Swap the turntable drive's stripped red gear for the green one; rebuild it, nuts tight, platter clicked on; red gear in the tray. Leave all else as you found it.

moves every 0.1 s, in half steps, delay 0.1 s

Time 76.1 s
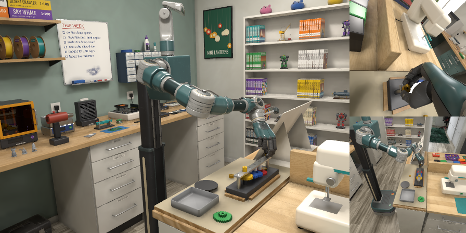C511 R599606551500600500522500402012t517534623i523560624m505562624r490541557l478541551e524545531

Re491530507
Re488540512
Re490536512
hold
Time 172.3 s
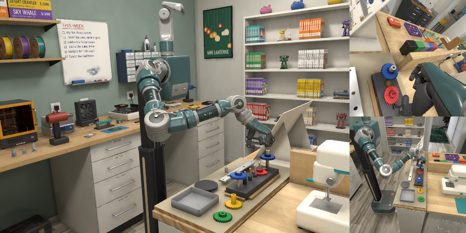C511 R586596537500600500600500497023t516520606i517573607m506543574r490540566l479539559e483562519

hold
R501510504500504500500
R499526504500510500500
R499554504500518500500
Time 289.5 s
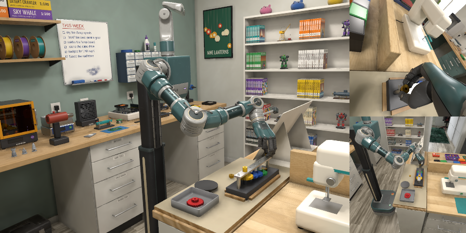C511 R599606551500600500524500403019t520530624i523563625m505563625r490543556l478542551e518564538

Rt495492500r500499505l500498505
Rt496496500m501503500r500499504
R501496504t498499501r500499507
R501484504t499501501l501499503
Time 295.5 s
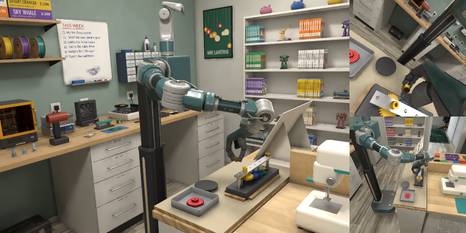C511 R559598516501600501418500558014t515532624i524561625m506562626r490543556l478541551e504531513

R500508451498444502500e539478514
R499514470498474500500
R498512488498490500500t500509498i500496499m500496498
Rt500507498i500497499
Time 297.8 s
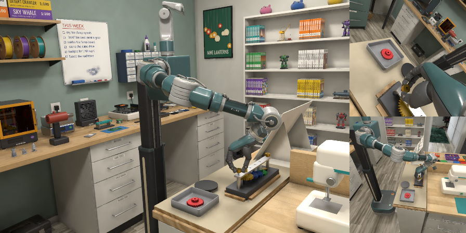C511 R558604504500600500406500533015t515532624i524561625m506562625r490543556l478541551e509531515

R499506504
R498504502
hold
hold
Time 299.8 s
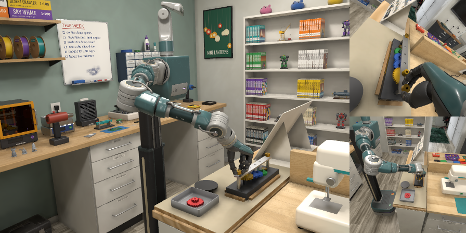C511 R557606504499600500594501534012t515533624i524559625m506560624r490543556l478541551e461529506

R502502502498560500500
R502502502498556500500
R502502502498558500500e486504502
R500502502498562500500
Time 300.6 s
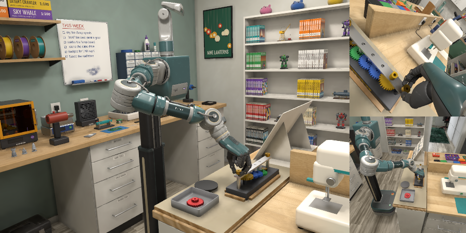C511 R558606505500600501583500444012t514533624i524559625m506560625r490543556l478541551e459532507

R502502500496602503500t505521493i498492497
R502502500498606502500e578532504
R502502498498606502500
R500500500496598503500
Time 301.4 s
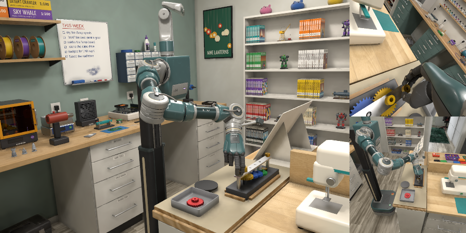C511 R558606505501600500484500401012t514533624i524559624m506561625r490543556l478541551e482543510

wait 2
Rt504514496i498494498m500495498
Rt501503499i500499499m500499499
Rt500499500i500501500m500501500
Rt500499500i500501500m500501500
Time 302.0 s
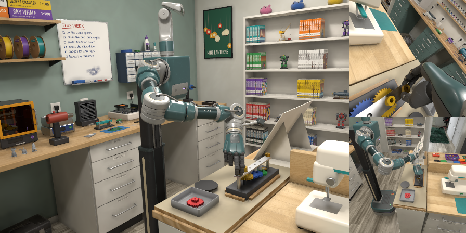C511 R558606505501600500483500401014t514531624i524559624m506561625r490543556l478541551e482543510

Rt500499500i500502500m500502500
Rt500499500i500503500m500503500
Rt501494500i500507501m500507500r500499502l500499501
Rt501492500i500508501m500507500r500497503l501497503
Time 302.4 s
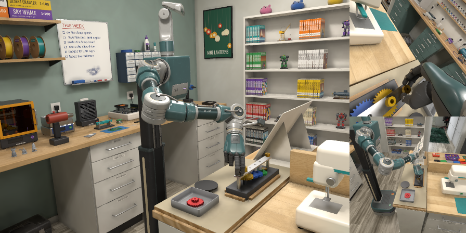C511 R558606504500600500483500401019t514529624i524562624m506564625r490543556l478541551e482543510

Rt501494500i500507501r500498506l500498505
Rt500498500
Rr500500503l500500502
Rt500501500r500500502l501500502
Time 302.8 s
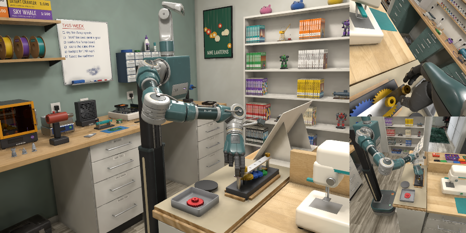C511 R558606504500600500483500401033t515523624i524570626m506571625r490540562l478539556e482543510

Rr500500502
Rr500500502l501500502
R498496502500496500500r500500502l500500502
R499490504500482500500r500500502
R499484504500460500500e468476489
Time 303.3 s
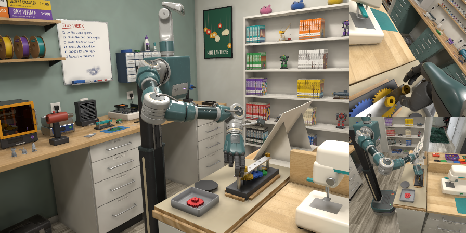C511 R558605504500600500489500401032t515523624i524570626m506571625r490540565l479539559e481543510

R498488502500430500500e441468485
R498496502502406500500e421466486
R498500502502396500500
R498498502502396498500
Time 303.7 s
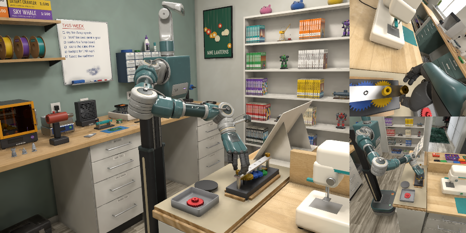C511 R558604504499600500549500413032t515523624i524570626m506571625r490540566l478539559e467536507

R499500504502396498500e433464498
R501500504500400498500e457454497
R501498504500418498500e483450495
R500498502502434498500e499452494
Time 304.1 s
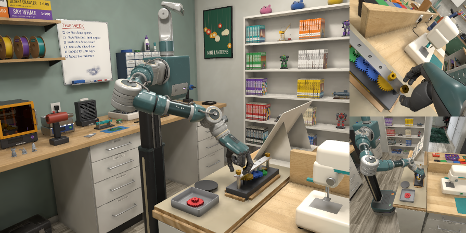C511 R558604505499600499594500465032t515523624i524570626m506571625r490540566l478539559e457527506

R500498502502442500500
R500498500500444500500
R498498502500446500500
R499498504500446500500e514496498
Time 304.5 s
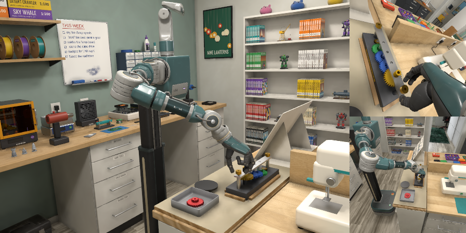C511 R558604504499600500600501505032t515523624i524570626m506571625r490540566l478539559e459522505

R501498506502446500500
R503496504502438498500
R499498506502426498500
R499498506500416498500e553526500
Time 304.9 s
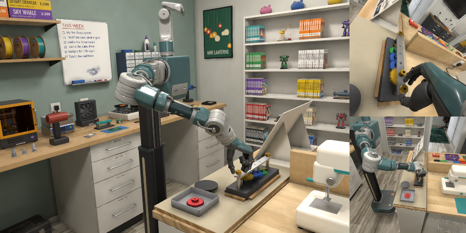C511 R558604504500600500587500549032t515523624i524570626m506571625r490540566l478539559e464526505

R501498506500404500500
R503496504500398500500
R501500504500396500500e599518513
R498498502500394500500
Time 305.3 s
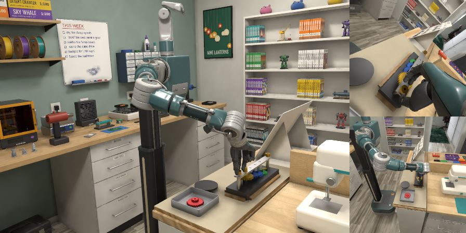C511 R558604504500600500533500594032t515523624i524570626m506571625r490540566l478539559e481530506

R498498502500394500500e607504524
R499498504500394500500
R498498502498394500500
R498498502496394501500e577492528
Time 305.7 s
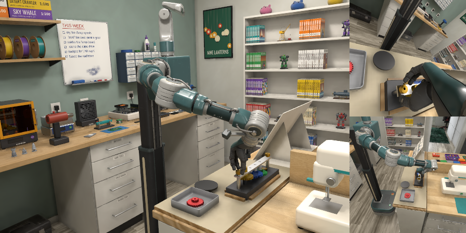C511 R558604505501600501457500590032t515523624i524570626m506571625r490540566l478539559e500531511

R498498500496394503500
R498500500496402503500t500504500i500496500m500497500
R498508502498426500500t500509500i500490500m500492500
R496512501498452500500t500511500i500494500m500489500e515496508
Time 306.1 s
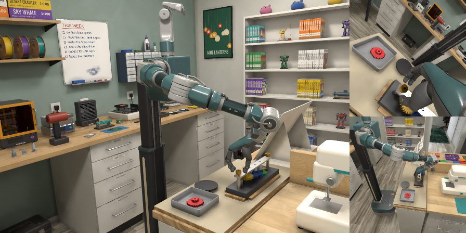C511 R558605505500600500410500543025t515527624i524566626m506567625r490540566l478539559e509529515

R498508500498476500500t500505500i500493500m500496500e511496506
R500502502t500499500m500495500
Rt501505498i499496499m500498499
R498500502500504500500t501513496i498493497m500495498r500500497l501501498
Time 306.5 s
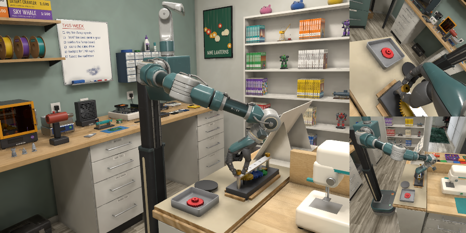C511 R558606504500600500406500534016t515531624i524561626m506561625r490540566l478539559e510528515

R500500502500518500500t502517495i498492497m499494497
R501500504500538500500t502515496r500500497l501501497
R499498504498566500500r500500497
R499498504498590500500r500500497l500500498e476514490
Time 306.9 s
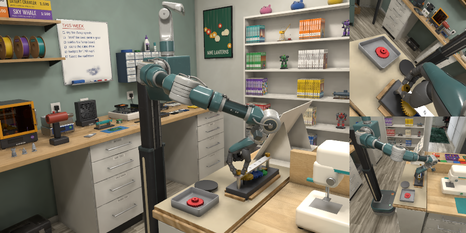C511 R558606504500600500419500558013t515533624i524561626m506561625r490540562l479540556e508530515

R499500504500602500500r500500497l500500498
R499500504500604498500
R499498504500604500500r500501497l500501498e427504473
R499498504500606500500t502516495i498490497m500494498l500501498
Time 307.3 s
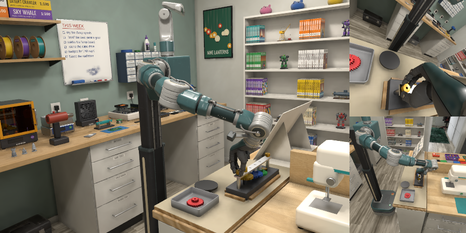C511 R558606504500600500482500598013t515533624i524561626m505560624r490540559l479540554e496532510

R501500504500606500500t502515495i498491497r500501498l500501498
R501500504500604498500t501514495m500495498r500501498l500501498e402492481
R501500504498604500500
R501500504498604500500i499492497r499501499
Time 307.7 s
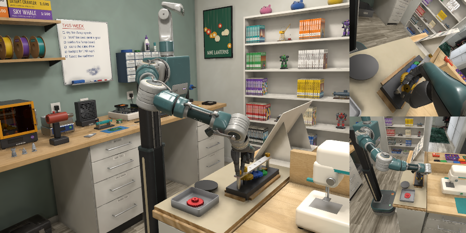C511 R557606504499600500556501583013t514532624i524561625m506560624r490542556l478542551e475529506

R501500504500598498500r499501499
R500500502500590498500t502516495e445470498
R502500502500576500500t502515496i498493498
R502500502498562500500r500501500e488464498
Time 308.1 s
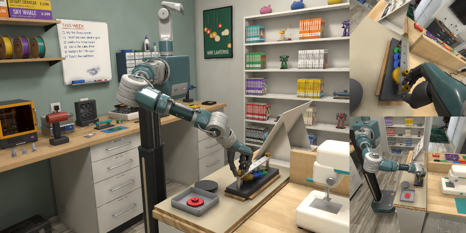C511 R557606504500600500595501532013t514532624i524560625m506560624r490542556l478542551e462524505

R500500502498554500500
R500500502500550500500t503517494i498491497m500494498
R500500502500550500500t503520493i498490496m500493497e488510502
R500500502500552500500t503521492i498489496e478530503
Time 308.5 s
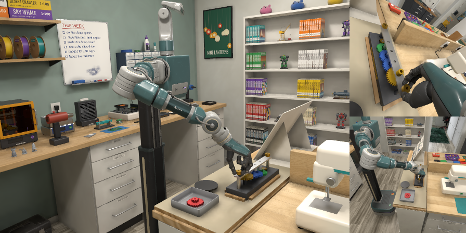C511 R557606505500600500600500495013t514532624i524560625m506560624r490543556l478542551e460520505

R500500502498556500500e479542505
R502500502498556500500t503520493i498490497e491550507
R502500500498568500500e499554508
R500500500498586500500
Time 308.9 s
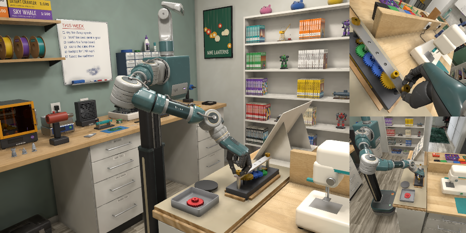C511 R557606505500600500589500454012t514533624i524560625m506560624r490543556l478542551e458530506

R500500500498600500500
R502500500498606500500
R500500500498606500500e580534506
R500500500498606502500
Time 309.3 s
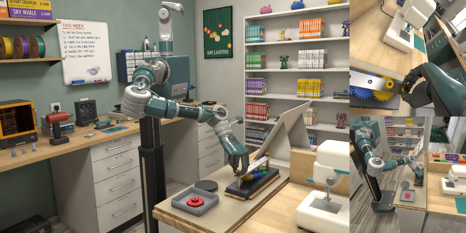C511 R558606505501600500535500406012t514533624i524560625m506560624r490543556l478542551e470538507

R500498500498592502500t502510497i499495498m500496498e578518510
R498498500498566502500t501500500i500501500m500499500
R498498502498538502500t501499500m500501500
R498498502500518502500t501499500i500502500m500502500
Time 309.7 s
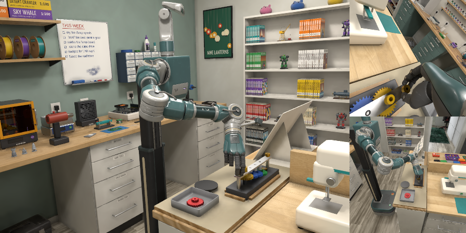C511 R558606504501600499486499401016t513530624i524561625m506561625r490543556l478542551e482541509

Rt501499500i500502500m500502500
Rt501499500i500503500m500503500
R499500504t502493499i500509500m500508500r500498503l501498502
Rt502492500r500497504l501497503
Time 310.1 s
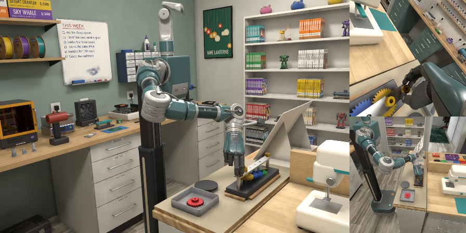C511 R558606504500600500483500401023t514527624i524565625m506565625r490543557l478541551e483541509

Rt501495500m501505501r500498506l500498505
R499500504l500499504
Rt500501500r500500503
Rr500500502l501500502
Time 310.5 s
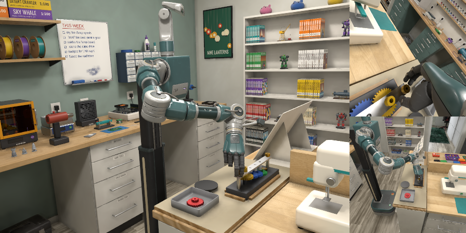C511 R558606505500600500483500401033t515523624i524571625m507570625r490540563l478539557e483542509

Rr500500502
Rr500500502l501500502
R500498502500496500500r500500502l500500502
R501492504500484500500r500500502
R501486504500466500500
R498488502500436500500e447470486
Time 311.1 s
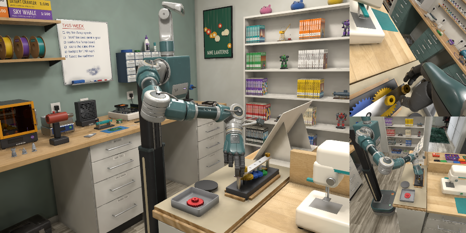C511 R558605505500600500491500400032t515523624i524571625m507570626r490540566l479539559e480540509

R498496500500410500500e425464485
R496500503502398500500
R498500502502396500500
R501498504502394500500
